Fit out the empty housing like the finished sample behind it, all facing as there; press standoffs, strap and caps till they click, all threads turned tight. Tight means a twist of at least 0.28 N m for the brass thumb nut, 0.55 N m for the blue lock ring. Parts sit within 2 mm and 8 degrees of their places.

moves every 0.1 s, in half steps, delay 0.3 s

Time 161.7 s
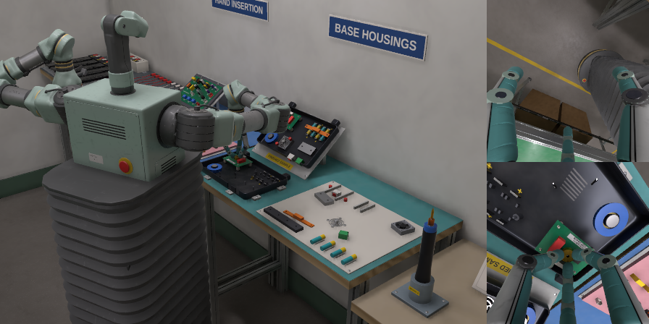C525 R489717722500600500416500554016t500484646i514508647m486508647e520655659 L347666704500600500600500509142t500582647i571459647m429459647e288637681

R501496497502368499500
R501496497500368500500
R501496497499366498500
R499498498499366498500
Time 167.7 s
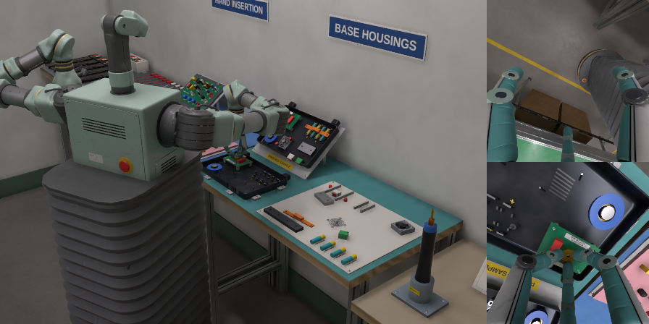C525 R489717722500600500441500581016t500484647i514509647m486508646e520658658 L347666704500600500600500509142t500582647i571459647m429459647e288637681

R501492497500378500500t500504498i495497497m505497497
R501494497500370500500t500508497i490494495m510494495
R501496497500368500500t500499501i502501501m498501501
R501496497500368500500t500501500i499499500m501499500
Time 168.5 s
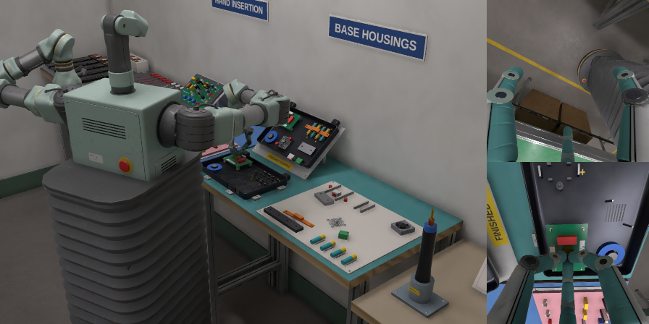C525 R489716722500600500404500472005t500489645i509505644m491505644e521649659 L347666704500600500600500509142t500582647i571459647m429459647e288637681

R501496497500368500500
R501496497500368500500
R501496497500368500500
R501498497502368499500e496492505
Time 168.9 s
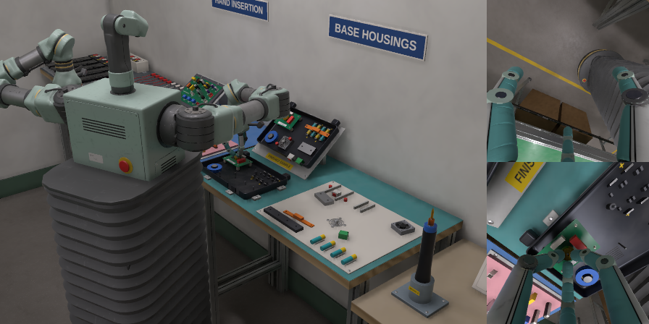C525 R489717722500600500458500409012t500485646i512507646m488507646e521644660 L347666704500600500600500509142t500582647i571459647m429459647e288637681

R501498497502368499500
R500498496500366500500
R501496497500366500500
R499496498500368500500
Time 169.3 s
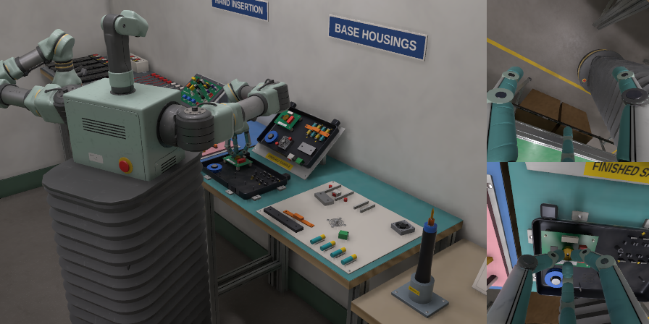C525 R489717722500600500550500414012t500485646i512507646m488507646e520641660 L347666704500600500600500509142t500582647i571459647m429459647e288638681

R501498497502368499500
R501496497502368499500
R501496497500368500500
R500498496499368498500
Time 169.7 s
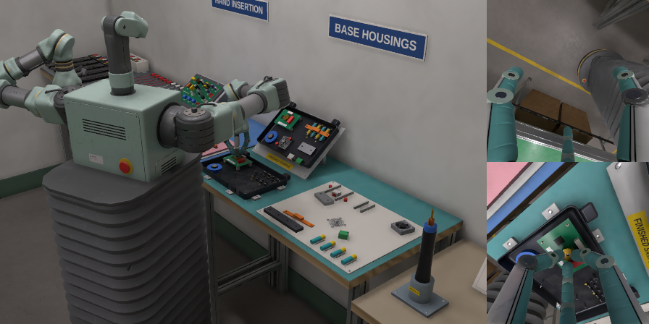C525 R489716722500600500598500482012t500485646i512507646m488507646e520638661 L347666704500600500600500509142t500582647i571459647m429459647e289638681

R501498497499366498500
R501498497500374500500
R501500497500414500500
R501502497
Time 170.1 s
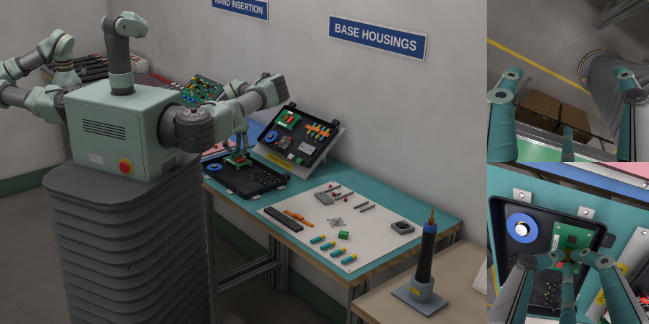C525 R489716722500600500578500562012t500485646i512507646m488507646e519635662 L347666704500600500600500509142t500582647i571459647m429459647e289638681

R501508497500490500500
R501514497500500500500
R501516497500512500500
R500518496500528500500i501501501m499501501
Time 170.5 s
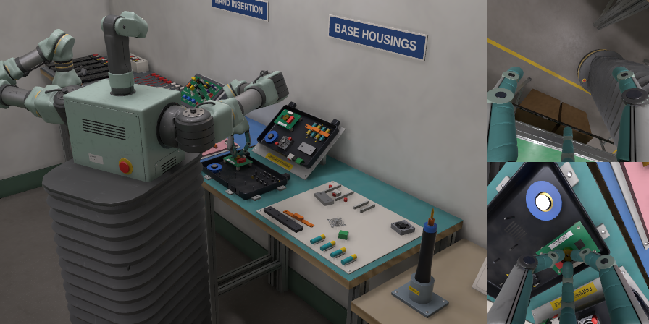C525 R489717722500600500550500587012t500485646i512507646m488507646e518634662 L347666704500600500600500509142t500582647i571459647m429459647e289638681

R500518496500564500500i501502501
R500518496499600503500i501503502m499502502
R501518495499624503500i502504502
R501518495499632503500
